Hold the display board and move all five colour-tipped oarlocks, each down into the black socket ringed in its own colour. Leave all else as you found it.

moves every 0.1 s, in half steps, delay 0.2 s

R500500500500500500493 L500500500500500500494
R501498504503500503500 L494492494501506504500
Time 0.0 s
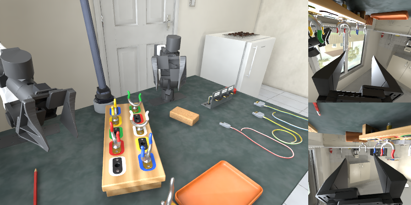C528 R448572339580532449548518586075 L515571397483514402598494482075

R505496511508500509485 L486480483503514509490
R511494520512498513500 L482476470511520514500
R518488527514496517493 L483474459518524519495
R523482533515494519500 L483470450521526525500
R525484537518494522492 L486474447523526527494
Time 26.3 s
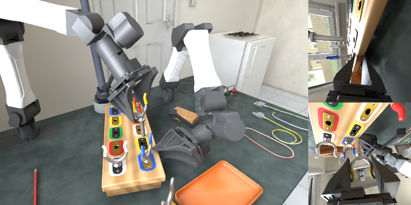C528 R494566357561570464559489580059 L502595347416535458533594513023

hold
R523478489
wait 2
R524486488499504490500
R526492486499504493500
R526502486499504496500
R526508486500504497500
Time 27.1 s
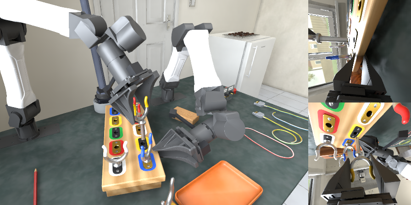C528 R495567357560572464560490579059 L502595347416535458533594513023

R526514486500504500500
R527518488
R529518489499502490500
R526524492500500483500
R523554492500500486500
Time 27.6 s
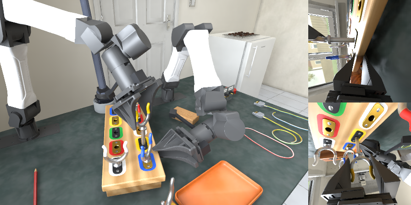C528 R496572357557574465560492579059 L502595347416535458533594513023

R519578493502500493500
R514570495502500496500
R510558496501500499500
R507540496501500499500
hold
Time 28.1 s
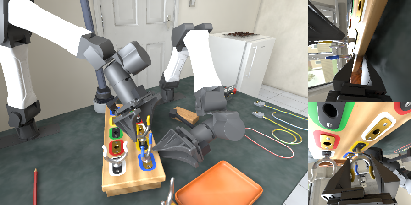C528 R496583357557575465560491579059 L502595347416535458533594513023

hold
hold
R509512495501502499517
hold
hold
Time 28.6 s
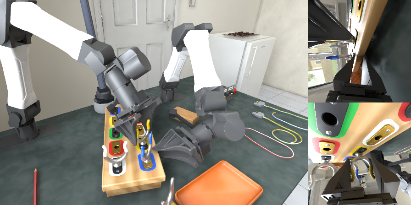C528 R496585357557575466560491579059 L502595347416535458533594513023

hold
R500506497
R481476507501502504500
R457438519501500510500
R440404533504492516500
R437370533504482516500
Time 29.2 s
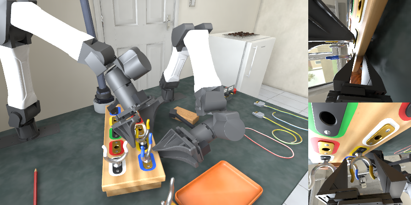C528 R496585357557575466560491579075 L502595347416535458533594513023

R460368510505468514500
R482398478508454517500
R504448435508450523500
R519496401507454524500
R523538403507462524500
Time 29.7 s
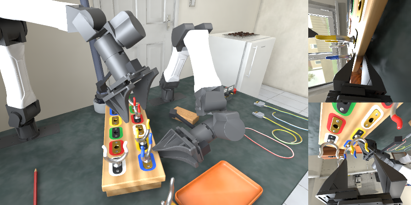C528 R492564357558577473551492585075 L502595347416535458533594513023

R516554427507472521500
R507548461507480516500
R503528480505488509500
R504510493
hold
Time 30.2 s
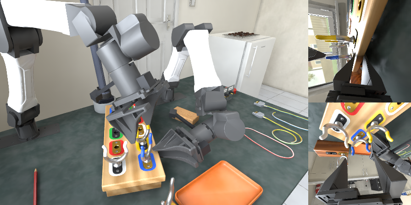C528 R496568340553583482540495591075 L502595347416535458533594513023

R506502500501496501500
hold
hold
R520538500501496499500
R535566502500496497500
R541592500
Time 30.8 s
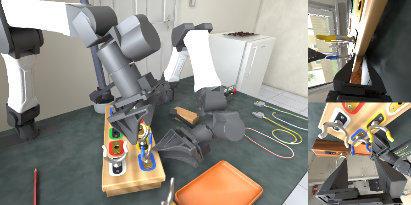C528 R496567339554583483538494592075 L502595347416535458533594513023

R537610498503496500500
R527598502504496504500
R517572503504496504500
R513542505
R510524504
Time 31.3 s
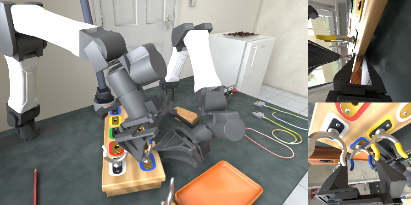C528 R499581339552584484538494592075 L502595347416535458533594513023

hold
R506518506503498500460
R504518507503498500460
R504516507501498501460
R503518506501498501490
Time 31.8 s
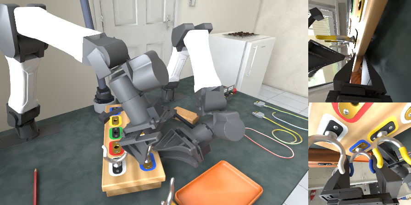C528 R500583339553584484538494592060 L502595347416535458533594513023

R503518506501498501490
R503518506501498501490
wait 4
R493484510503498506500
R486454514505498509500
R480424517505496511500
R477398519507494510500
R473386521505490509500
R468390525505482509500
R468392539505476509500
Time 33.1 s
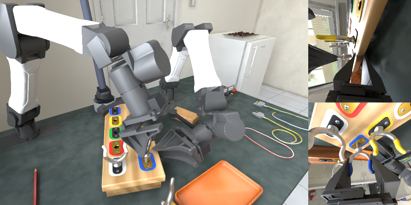C528 R500575339551584485537494593059 L502595347416535458532594513023

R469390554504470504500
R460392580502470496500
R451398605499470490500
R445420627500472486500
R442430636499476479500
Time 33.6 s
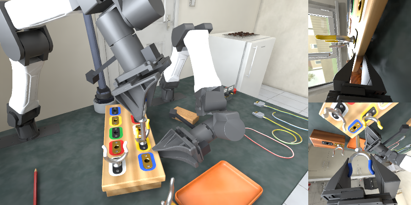C528 R498551343556582488529495596059 L502595347416535458532594513023

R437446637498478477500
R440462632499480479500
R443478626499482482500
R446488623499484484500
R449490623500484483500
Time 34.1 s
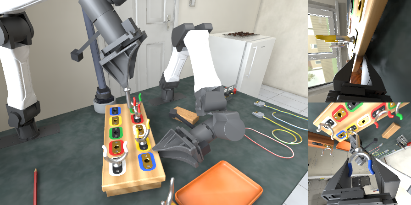C528 R485543368560580498512494599059 L502595347416535458532594513023

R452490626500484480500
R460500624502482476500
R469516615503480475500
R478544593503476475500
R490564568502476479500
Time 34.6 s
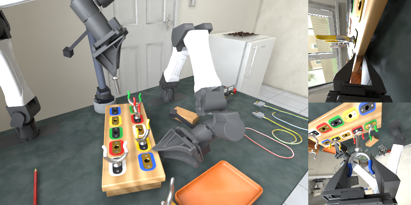C528 R473545393561578509495493600059 L502595347416535458532594513023

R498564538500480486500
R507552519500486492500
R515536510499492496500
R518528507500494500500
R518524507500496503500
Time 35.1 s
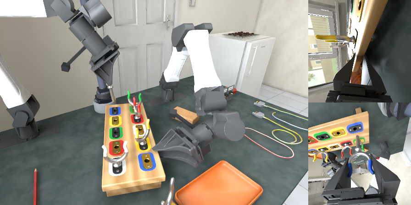C528 R465560405560578517481493598059 L502595347416535458532594513023

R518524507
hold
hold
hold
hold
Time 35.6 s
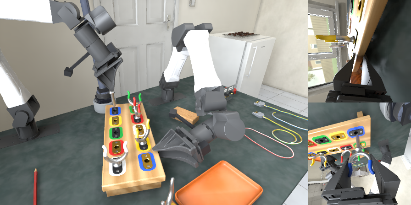C528 R466565405557581517480493598059 L502595347416535458532594513023

R517508500501500499500
R521516493500502500500
R523526495498502504500
R521530496498502507500
R518536499498500510500
R520538500498500507500
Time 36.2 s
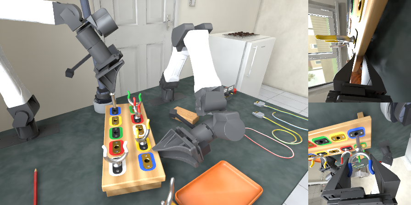C528 R467567405555582516481494598059 L502595347416535458532594513023

R524534505496498496500
R528532509496496484500
R525544509
R522554506496496484500
R515550505496496490500
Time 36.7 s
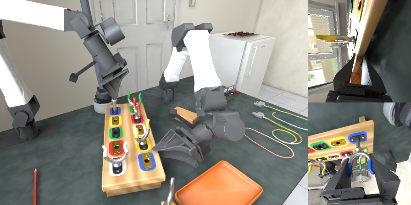C528 R468574405551585514482494598059 L502595347416535458532594513023

R510542502496498496500
R508526500
hold
hold
hold
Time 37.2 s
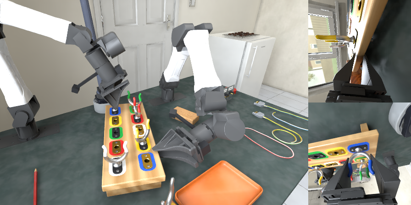C528 R468583406551585514480496598059 L502595347416535458532594513023

R508512500497498497516
hold
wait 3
R507512499
R490492496496498501500
R465456492494496508500
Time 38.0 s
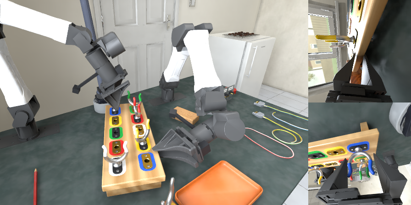C528 R469583406552584514480496598075 L502595347416535458532594513023

R452424490494488511500
R455396493496476507500
R479394498497462503500
R497430503497450503500
R510472504496440510500
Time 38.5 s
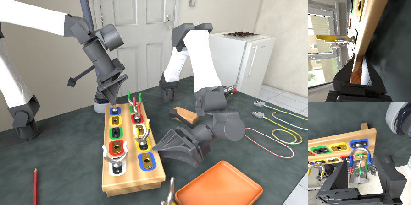C528 R466574405550585515477497597075 L502595347416535458532594513023

R518500502493438513500
R523512501491436514500
R524506502493438513500
R524498502494438508500
R527496502496438507500
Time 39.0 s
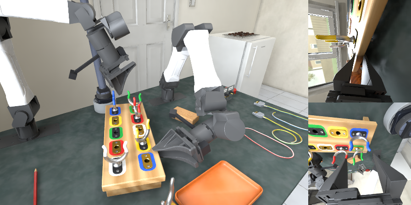C528 R470568405542587525450499587075 L502595347416535458532594513023

R524500499496440507500
R523504498496440510500
R523506501496442510500
R524506502496444510500
R523506501497450508500
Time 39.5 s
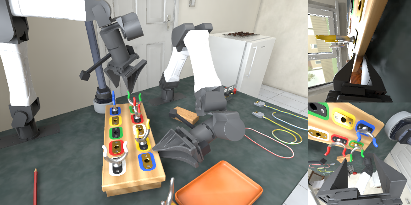C528 R477568405531589533426500567075 L502595347416535458532594513023

R521506499497458508500
R517504498498470507500
R516504499
R508502500501488504500
hold
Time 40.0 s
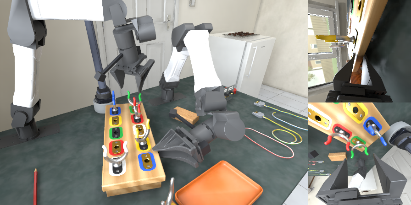C528 R483568405520591537412500548075 L502595347416535458532594513023

hold
hold
hold
R517514509504496490500
R531530518507496482500
R533556523507498482500
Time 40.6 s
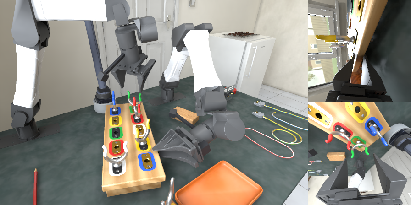C528 R483568405518591537411500545075 L502595347416535458532594513023

R528574526507500485500
R523574525506500492500
R516570523504502496500
R507554519503500500500
R501546513501500504500
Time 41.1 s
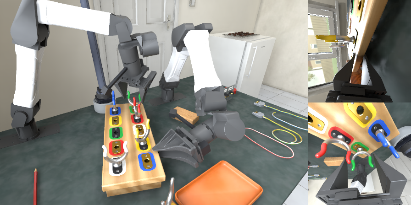C528 R484580406518591538410500544075 L502595347416535458532594513023

R497536508
hold
hold
R497520506501502504460
R497520506501502504460
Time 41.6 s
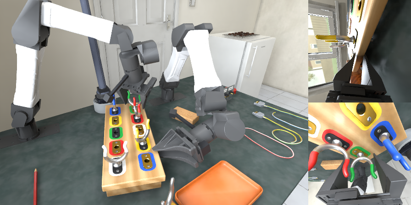C528 R485586408519591538410500544075 L502595347416535458532594513023

R497520506501502504460
R498518504501502504490
R498518504501500504490
R498518504501500504490
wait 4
R487480504501500507500
R477444502500502511500
R474418502
R473394501500506511500
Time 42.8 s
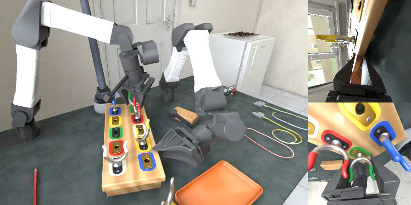C528 R485586408518590538410499544058 L502595347416535458532594513023

R479366498504512502500
R483354488507522490500
R471372461507532482500
R458398430506542475500
R442432398506548475500
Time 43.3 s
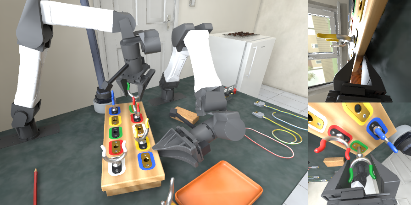C528 R484575407516592536412498547058 L502594347415533459531594513023

R436466381503550480500
R453486376503548483500
R479494379502544484500
R498492385503538483500
R511490398503532483500
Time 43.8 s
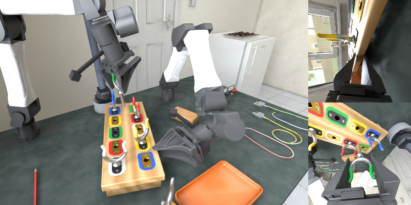C528 R473563390534589531427504568058 L502594347415534458531594513023

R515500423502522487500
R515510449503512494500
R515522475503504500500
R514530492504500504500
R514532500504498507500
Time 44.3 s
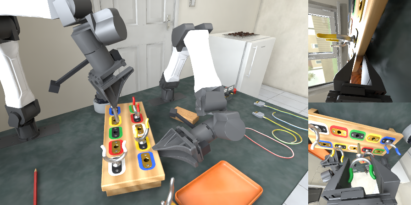C528 R472564370543587522444506583058 L502595347415534458531594513023

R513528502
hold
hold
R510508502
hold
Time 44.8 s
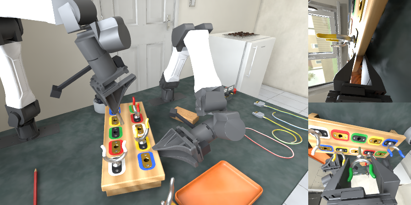C528 R472568369539589523445503583058 L502595347415534458531594513023

R508504500500498500500
R496494498493500510500
R483482494484502521500
R478476491475502526500
R479474490473500526500
R480482491474500522500
R485494493480500519500
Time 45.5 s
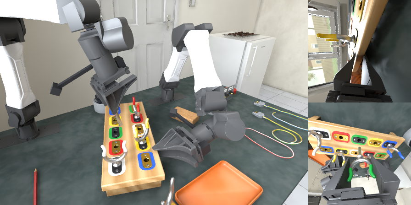C528 R472567369534592520444503583058 L502595347415534458531594513023

R490500496487502515500
R497504497491502511500
R503508497496502510500
R507514499498502507500
R509516497500502508500
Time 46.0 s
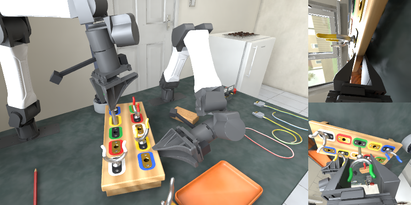C528 R470566369525596511442506581058 L502595347415534458531594513023

R507514499 L500512500
R507508499
hold
hold
R510506502498500504500
